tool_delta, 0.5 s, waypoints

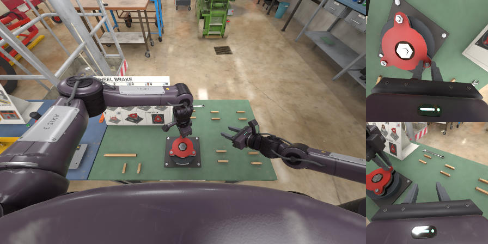R 224 571 308, -50 59 64, 79 0 61, 46. L -3 619 316, 0 100 0, -44 0 90, 20. Base. Head 0 57. Camera 708, 0 84 54, 100 0 0

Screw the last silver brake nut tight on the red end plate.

R500500500500500500500 L499500500500500455480 B500500500
